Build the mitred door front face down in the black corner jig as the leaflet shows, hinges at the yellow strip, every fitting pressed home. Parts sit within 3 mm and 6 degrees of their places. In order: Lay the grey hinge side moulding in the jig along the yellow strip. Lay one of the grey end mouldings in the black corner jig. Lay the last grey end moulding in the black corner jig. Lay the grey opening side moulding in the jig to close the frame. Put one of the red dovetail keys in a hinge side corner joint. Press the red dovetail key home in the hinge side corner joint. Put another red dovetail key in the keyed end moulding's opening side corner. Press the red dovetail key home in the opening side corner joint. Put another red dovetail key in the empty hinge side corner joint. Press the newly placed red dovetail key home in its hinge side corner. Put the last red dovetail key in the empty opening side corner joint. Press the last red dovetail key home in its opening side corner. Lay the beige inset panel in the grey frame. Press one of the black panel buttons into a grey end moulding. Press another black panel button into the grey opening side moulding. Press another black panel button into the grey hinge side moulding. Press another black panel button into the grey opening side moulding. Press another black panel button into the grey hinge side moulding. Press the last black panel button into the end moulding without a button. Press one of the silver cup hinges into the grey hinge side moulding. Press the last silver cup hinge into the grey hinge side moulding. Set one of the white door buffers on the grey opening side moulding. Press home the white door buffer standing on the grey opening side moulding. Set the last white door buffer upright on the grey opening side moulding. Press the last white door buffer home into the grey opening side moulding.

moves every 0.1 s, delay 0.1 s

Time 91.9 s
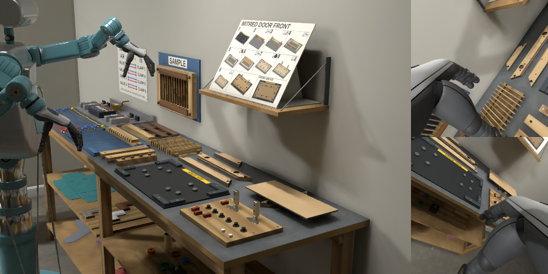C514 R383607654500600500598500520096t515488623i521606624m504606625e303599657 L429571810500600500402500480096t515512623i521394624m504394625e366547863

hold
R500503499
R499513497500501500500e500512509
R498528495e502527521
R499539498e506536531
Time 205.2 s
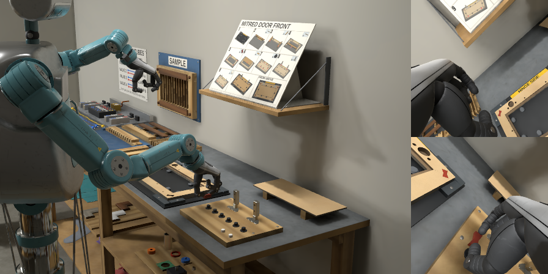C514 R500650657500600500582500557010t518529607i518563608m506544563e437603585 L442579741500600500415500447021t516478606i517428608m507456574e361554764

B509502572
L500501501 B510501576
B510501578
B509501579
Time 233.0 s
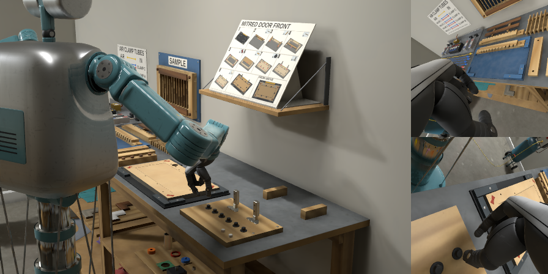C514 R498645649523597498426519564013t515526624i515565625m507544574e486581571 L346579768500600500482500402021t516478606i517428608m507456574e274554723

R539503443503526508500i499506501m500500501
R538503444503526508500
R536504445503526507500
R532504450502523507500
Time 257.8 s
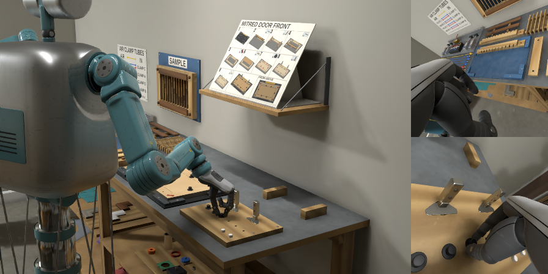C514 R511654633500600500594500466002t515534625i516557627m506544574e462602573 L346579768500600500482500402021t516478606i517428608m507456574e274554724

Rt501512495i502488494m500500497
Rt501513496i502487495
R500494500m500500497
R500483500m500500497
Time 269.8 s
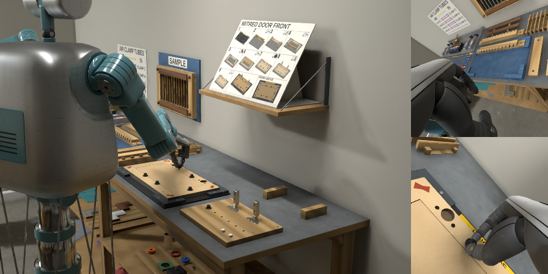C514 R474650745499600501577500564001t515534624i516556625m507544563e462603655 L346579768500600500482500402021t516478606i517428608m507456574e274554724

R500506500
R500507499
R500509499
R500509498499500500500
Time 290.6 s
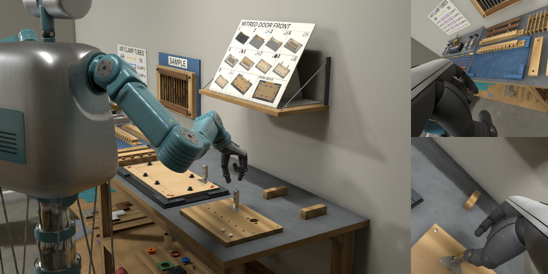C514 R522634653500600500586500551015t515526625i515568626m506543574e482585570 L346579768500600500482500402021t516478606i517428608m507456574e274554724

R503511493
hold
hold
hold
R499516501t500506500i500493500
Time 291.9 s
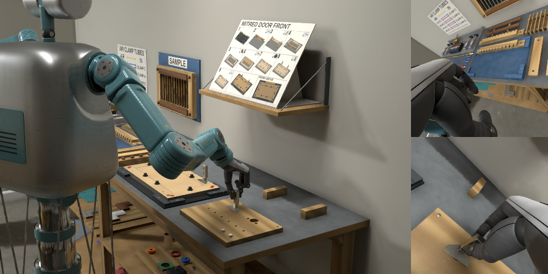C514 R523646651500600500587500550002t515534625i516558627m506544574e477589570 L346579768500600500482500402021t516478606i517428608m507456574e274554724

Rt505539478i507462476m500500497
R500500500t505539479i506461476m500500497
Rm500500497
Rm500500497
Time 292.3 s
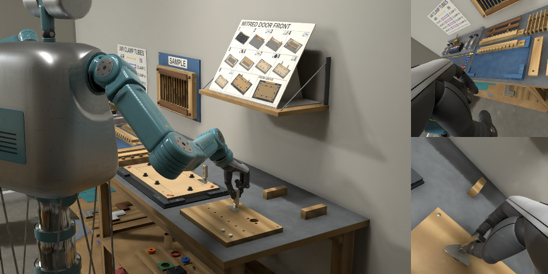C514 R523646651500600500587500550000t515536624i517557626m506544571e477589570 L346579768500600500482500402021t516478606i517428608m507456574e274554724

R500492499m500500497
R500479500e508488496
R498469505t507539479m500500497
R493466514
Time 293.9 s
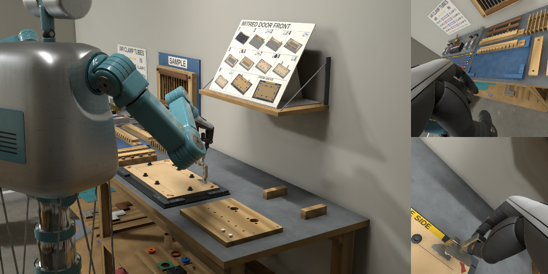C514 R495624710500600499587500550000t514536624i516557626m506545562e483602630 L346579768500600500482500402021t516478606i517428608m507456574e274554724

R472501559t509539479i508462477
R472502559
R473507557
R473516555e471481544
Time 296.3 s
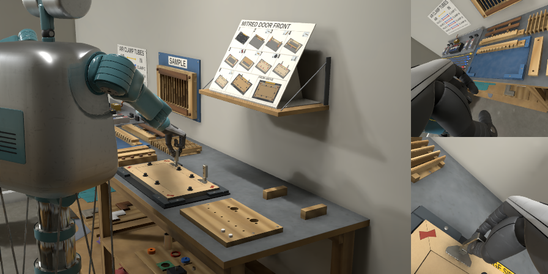C514 R470645761502600504590497544000t515537624i516557626m506545562e456583677 L346579767500600500482500402021t516478606i517428608m507456574e274554724

Rt506537480i508461476
hold
hold
hold
R500509498t505529487i506469484
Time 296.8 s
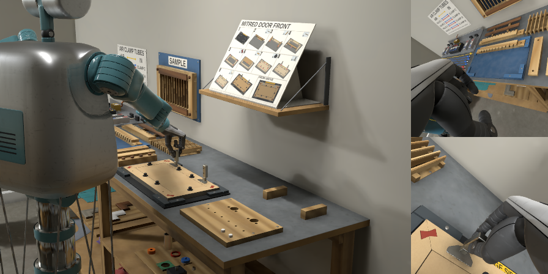C514 R470645761502600504590496544000t514537623i516558626m506545562e457582677 L345579767500600500482500402021t516478606i517428608m507456574e274554724

R501502500t502510497i502488496e503495502
R501501500t500499500i500501500e504493502
R501498500e505494502
R501484500t500500499i499502500e513491501
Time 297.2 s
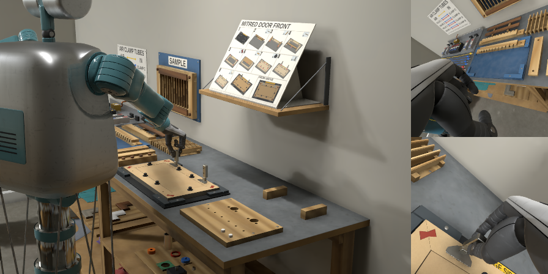C514 R470645761502600503590497544002t514535624i516558626m506545562e458581678 L346579768500600500482500402021t516478606i517428608m507456574e274554724

R501470500t500499499i500502499e519485501
R500476499t500496499i499505499m500500502e514487501
R500490499t501493500i499506500m500497504e505494501
Rt501495501m500498507e501499501
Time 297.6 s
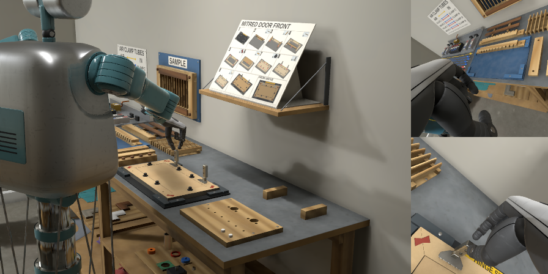C514 R470636761502600503590497544005t514533623i516561625m506545563e464576678 L346579768500600500482500402021t516478606i517428608m507456574e274554724

Ri500502500m500499508
Rt501500501
Rt501499501i500502500
Rt500491502i499512502m500500502
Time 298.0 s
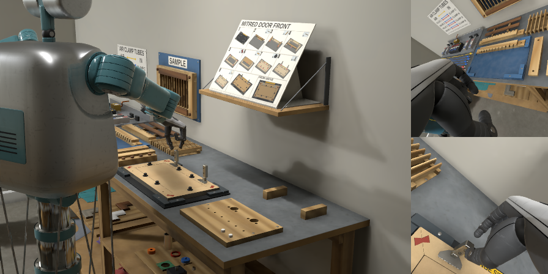C514 R470636761501600503590498544011t514528624i515566625m507543571e464576678 L346579768500600500482500402021t516478606i517428608m507456574e274554724

Rt500477502i499526502
Rt500466499i500534498m500500502
Rt501468497i501528496
hold
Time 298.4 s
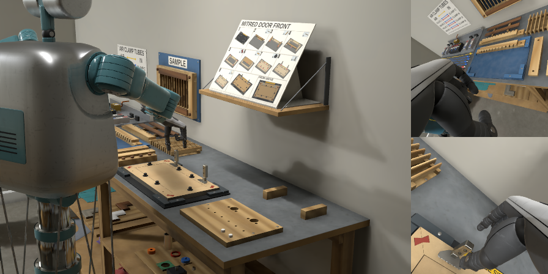C514 R470636761501600503590498544043t515509627i514590628m507543573e464576678 L346579768500600500482500402021t516478606i517428608m507456574e274554724

hold
hold
hold
R505497486502504505500t500502501i500496501
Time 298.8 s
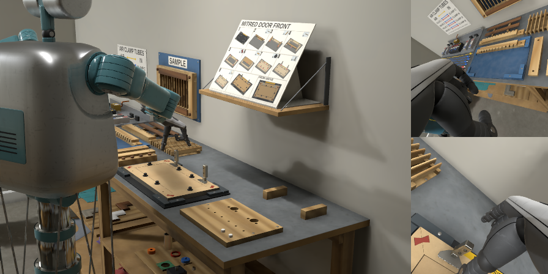C514 R470636761501600503590498544070t515488623i515604624m507543574e464576678 L346579768500600500482500402021t516478606i517428608m507456574e274554724

R510494469503509511500t500508501i500490501
R516491453505513517500t500511501i500487501
R519488443506516521500t500513501
R520487437506517522500i500491491e550513437
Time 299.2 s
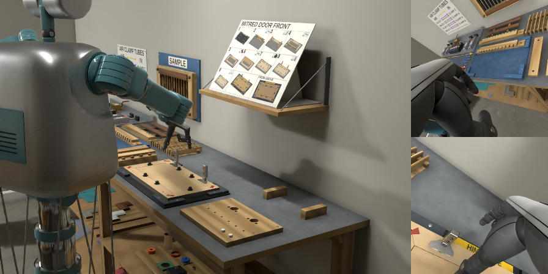C514 R473634750488599508594509534060t515493624i515594626m507543574e477580668 L346579768500600500482500402021t516478606i517428608m507456574e274554724

R520487435506517522500i500489485e543508433
R519488435505516521500t500501497i501489483
R518490434503514519500t500504494i501490489
R515492434501510515500t500509487i501490495
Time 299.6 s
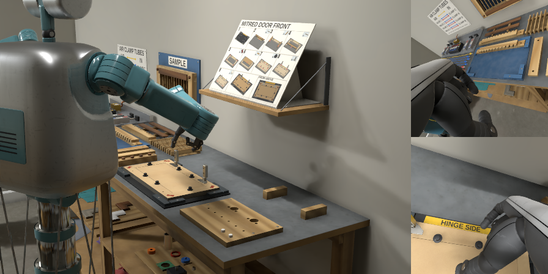C514 R480628724463590523593535513043t516503625i516580612m507543574e495584640 L346579768500600500482500402021t516478606i517428608m507456574e274554724

R513493434499507511500t500511483i501490499
R511495435497503507500t500510487i500495500
R510497435495501505500t501510492i501496500
R510498434494499503500t501510497i500498500e509458441
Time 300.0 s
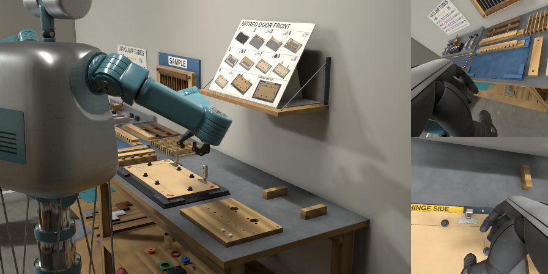C514 R486625697451583528587550503026t516515609i517569608m507543574e503579612 L346579768500600500482500402021t516478606i517428608m507456574e274554724

R509498434494498502500t501506500i500499500
R509498434495498502500t500503499i501494498m500500499
R509498435495499502500t500497500i500499500m500500501
R509497435494499502500t500503499
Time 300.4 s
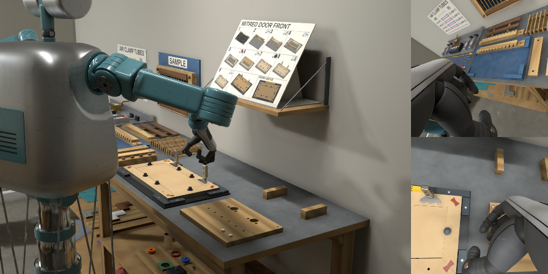C514 R489625670449583521585553501016t517524607i517567607m507543574e505559588 L346579768500600500482500402021t516478606i517428608m507456574e274554723

R508497436494498502500t500502500i500500501m500500501
R509498436494498502500t501510497i502492496m500500498e479432483
R509498435494499502500t500501500i500501500m499500500e475442487
R509498435495499502500t500501501
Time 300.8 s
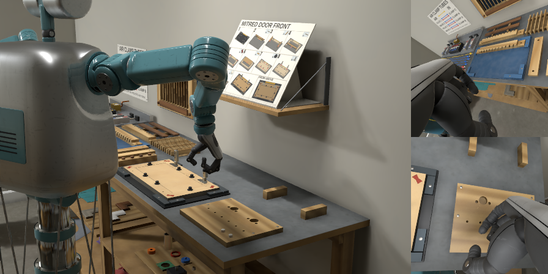C514 R493624642446583513584555498012t517527606i518564607m507543574e499527577 L346579768500600500482500402021t516478606i517428608m507456574e274554724

R510498436495499501500m500500501
R511500436494499500500
R512504438494500498500
R515515448494504492500e491501487
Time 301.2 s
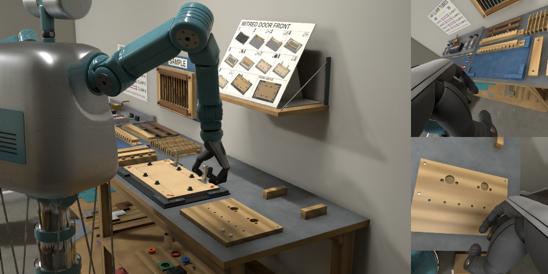C514 R497623615445583507583556495012t517528607i518566608m506543574e489509574 L346579768500600500482500402021t516478606i517428608m507456574e274554724

R518525459493507485500e495523475
R520535474493509480500e500541471
R522541487494510476500
R522543499495511474500
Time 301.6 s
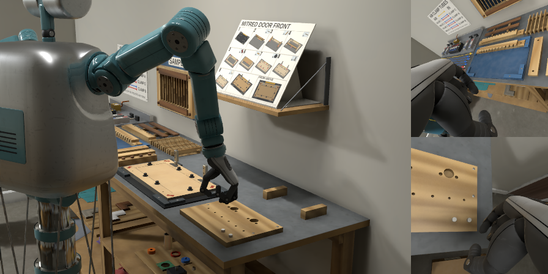C514 R504633596461592503590539483012t517528607i517567608m506543574e487515566 L346579768500600500482500402021t516478606i517428608m507456574e274554723

R522542504496511474500
R518537505497509478500
R512530505499506485500
R506519504500503491500
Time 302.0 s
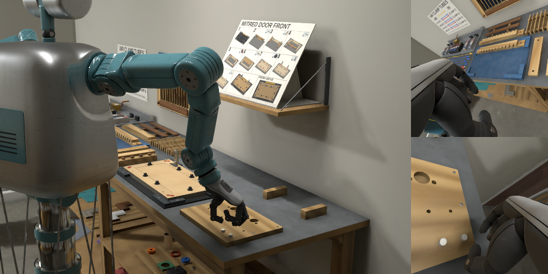C514 R514650595493600500595507468012t517528607i517567608m506543574e495538568 L346579768500600500482500402021t516478606i517428608m507456574e274554724

R503508503
hold
hold
R500501501t501501500
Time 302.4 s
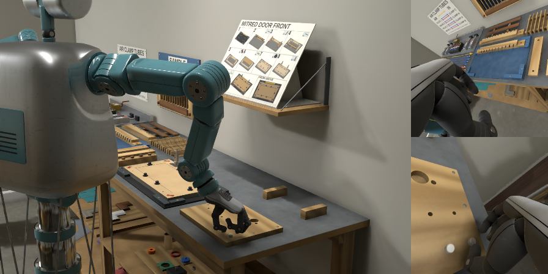C514 R516655596501600500594500466012t517528607i517567608m506543574e499544572 L346579768500600500482500402021t516478606i517428608m507456574e274554724

R500507501t501505500i501495500
R501513500499500501500i500495500
R500511501
R500504500i500495500
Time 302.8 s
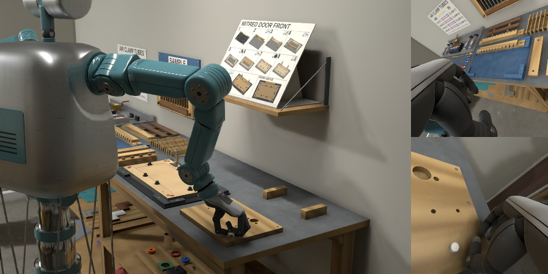C514 R516659596500600499594500466006t518532607i518563608m506543574e500546574 L346579768500600500482500402021t516478606i517428608m507456574e274554724

Rt500501500i501495500
Rt500501500
Rt500503500i501495500
Rt500503500i501495500
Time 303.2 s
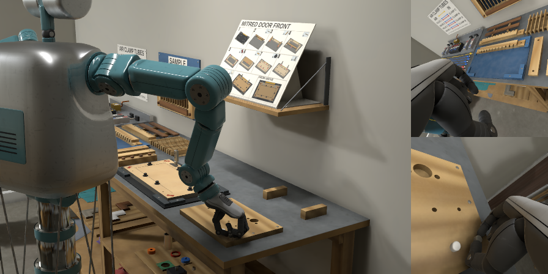C514 R516659596500600499594500466002t518533607i519558608m506543574e500547575 L346579768500600500482500402021t516478606i517428608m507456574e274554724

Rt500499499i500499499
Rt500501498i500498498m500500499
Rt500504497i500497497m500500497
R500495500t501506497i501496498
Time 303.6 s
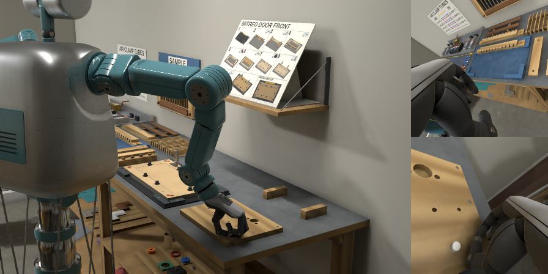C514 R516659596500600499594500466002t518533606i519556607m506543574e500547574 L346579768500600500482500402021t516478606i517428608m507456574e274554724

R500484500i501495498m500500497
R497476505500499500500t501505498m500500497
R492473513500497500500m500500497
R485475525500494500500i501494497m500500497
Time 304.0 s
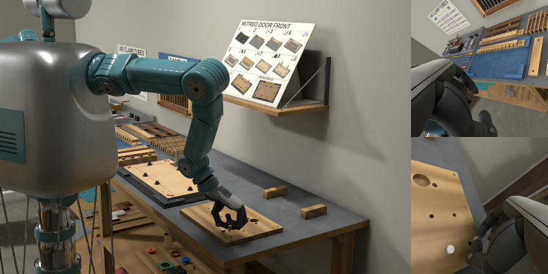C514 R515652598500600499594500467001t518534606i519556608m507543570e498543572 L346579768500600500482500402021t516478606i517428608m507456574e274554724

R478479538500491500500
R472485547500489500500m500500497
R469491550500489500500
R469496551500489500500
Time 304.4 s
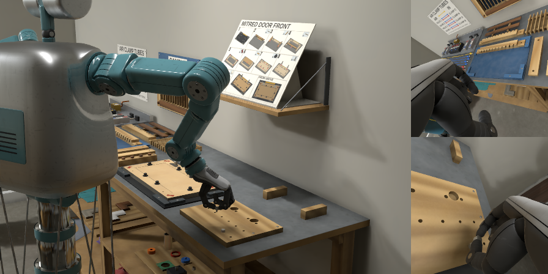C514 R505644614500600499598500479001t518534606i519556608m507544567e499543572 L346579768500600500482500402021t516478606i517428608m507456574e274554724

R469499551500488500500m500500497
R469500552500488500500
R468501552500488500500e512538546
R468501552500488500500m500501499e509535552
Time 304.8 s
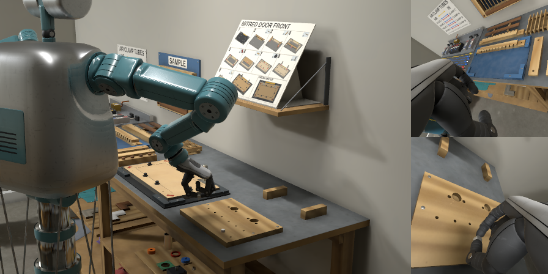C514 R492643636500600499600500496001t518534606i519556608m507544564e505557586 L346579768500600500482500402021t516478606i517428608m507456574e274554724

R469500551500488500500
R469500551500488500500
R469501551501488500500
R469504551501489500500
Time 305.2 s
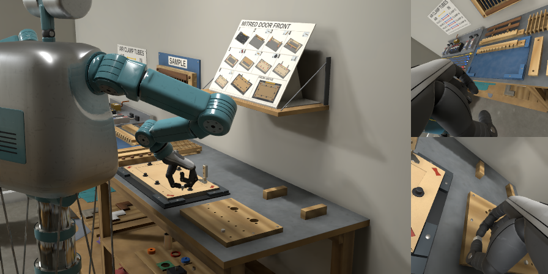C514 R479643657501600499599499514001t518534606i519556608m507544563e507571608 L346579768500600500482500402021t516478606i517428608m507456574e274554724

R470509549500489500500e487521552
R472513545500489501500e485517547
R476515539500491501500e484514537
R482517528500493500500e486512525
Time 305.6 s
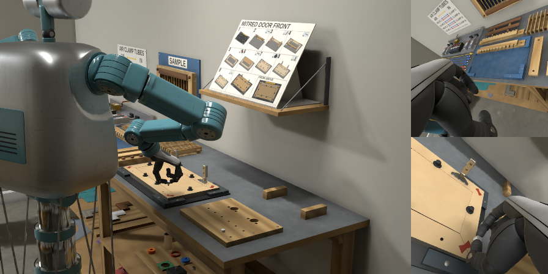C514 R466648677500600499596500529001t518534606i519556608m507544563e501581629 L346579768500600500482500402021t516478606i517428608m507456574e274554724

R489518517
R495515508501498500500
hold
hold
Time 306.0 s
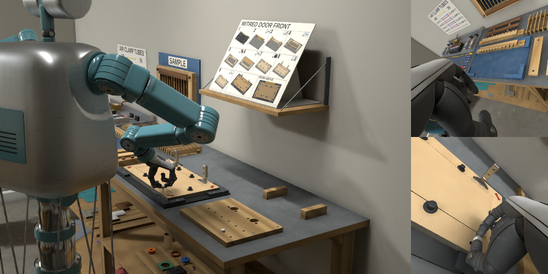C514 R462654684501600499594499534001t518534606i519556608m507544563e496585637 L346579768500600500482500402021t516478606i517428608m507456574e274554724

R500500500
hold
Rt500507497i501493496
R500501500500500501500t501513494i502488492m500500501
R500502499t502517491i503484489
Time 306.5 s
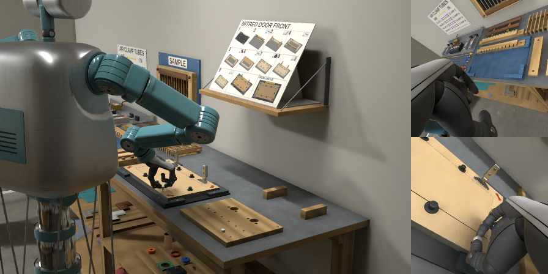C514 R462654684501600500594500534001t518534606i519556608m507544563e496585637 L346579768500600500482500402021t516478606i517428608m507456574e274554724

R500505499500500501500
R500507500t502514493i503486491m500501499
R500506500t501510496i502490494m500501498
R500505500t501508496i502491495
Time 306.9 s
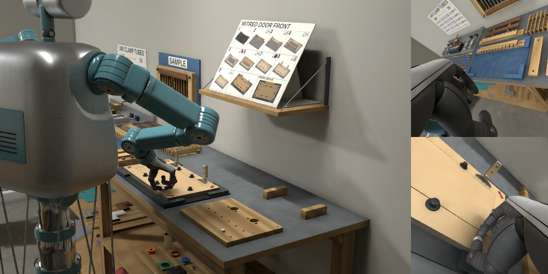C514 R462656683499600500594501534001t518535606i518556608m507545563e496586636 L346579768500600500482500402021t516478606i517428608m507456574e274554724

R500507499
R500509499
R500509499t501510495i501490494m500500501
R499508498t502512495i502489494
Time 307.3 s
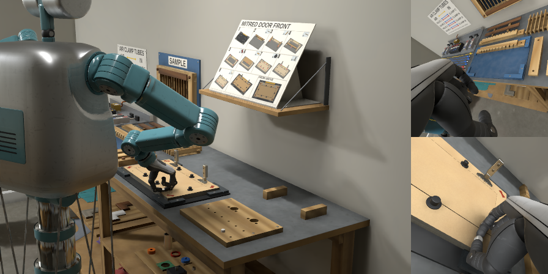C514 R462658684500600500594500534001t518534606i519556607m507545562e495587636 L346579768500600500482500402021t516478606i517428608m507456574e274554723

Rt501514494i502488494
Rt502515492i503486493
Rt502517491i503485492
Rt502517491i503484491
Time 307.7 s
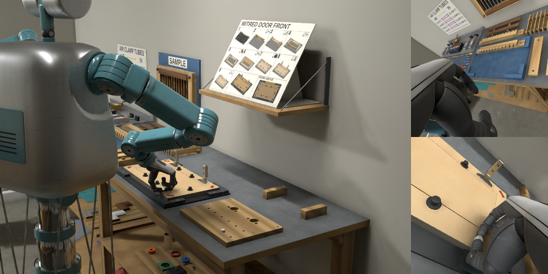C514 R462658684500600501594499534001t518535605i519556606m506545563e495587635 L346579768500600500482500402021t516478606i517428608m507456574e274554724

hold
R499508498
R499510498
R499511498
hold
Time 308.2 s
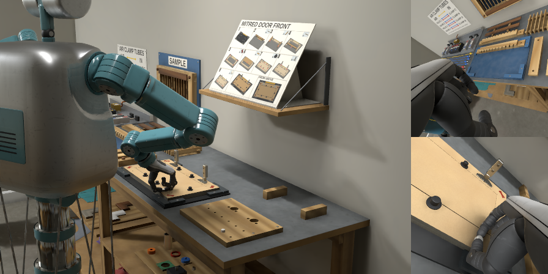C514 R463658684501600501594499534001t518535605i519556606m506545563e495587636 L346579768500600500482500402021t516478606i517428608m507456574e274554724

hold
hold
R499513497
R499515497
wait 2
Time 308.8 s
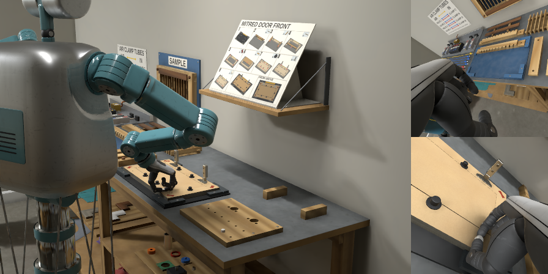C514 R463658684501600502594498534001t518535605i519556606m506545563e495587635 L345579767500600500482500402021t516478606i517428608m507456574e274554723

hold
R499507498
R499501499e501497503
R499501499
hold
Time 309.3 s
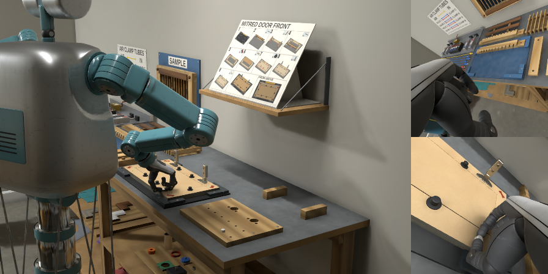C514 R462657684500600501594499534000t518535605i519556607m506545563e495587636 L346579768500600500482500402021t516478606i517428608m507456574e274554723

R499502499
hold
hold
R500500500500500500500
hold
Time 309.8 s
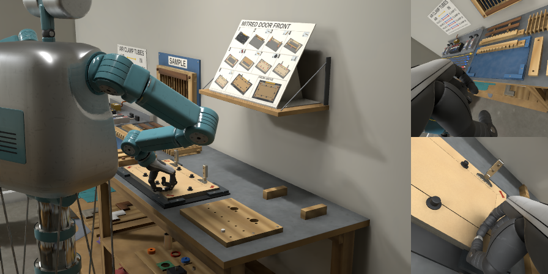C514 R462657684500600500594500534000t518536605i519556607m506545563e496586636 L346579768500600500482500402021t516478606i517428608m507456574e274554723

hold
hold
Rt501515492i503485490
Rt500507497i501493496
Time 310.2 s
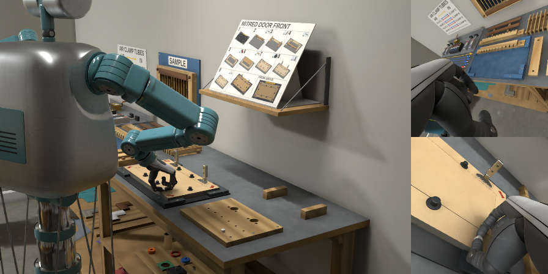C514 R463657684500600500594500534000t518536605i519556608m506545563e496586636 L346579768500600500482500402021t516478606i517428608m507456574e274554723

Rt500499500i500499500
Ri500501500
Rt500498500i500502500
Rt500498500i500503500
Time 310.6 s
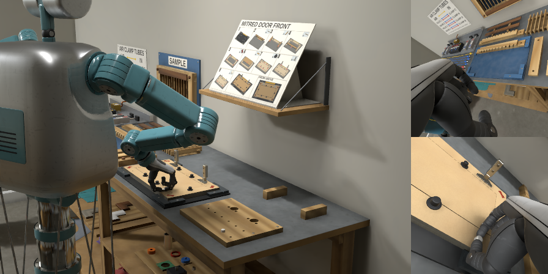C514 R462657684500600500594500534002t518534606i519557608m507546563e495586636 L346579768500600500482500402021t516478606i517428608m507456574e274554723

Rt500496500i499504500
Rt500491501i499510500m500499505
Rt499493501i498511500m500498507
Rt500498500i499509499m500498507
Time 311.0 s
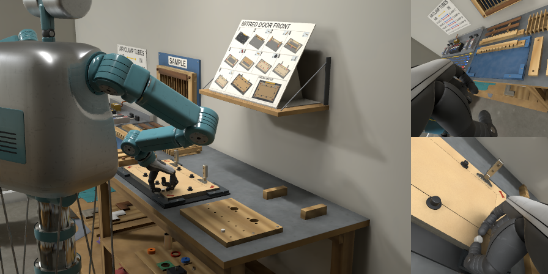C514 R462657684500600500594500534011t518528606i518564608m507545565e496586636 L346579768500600500482500402021t516478606i517428608m507456574e274554723

Ri499506500m500499507
Rt500502500i500502500
Ri500497501
hold
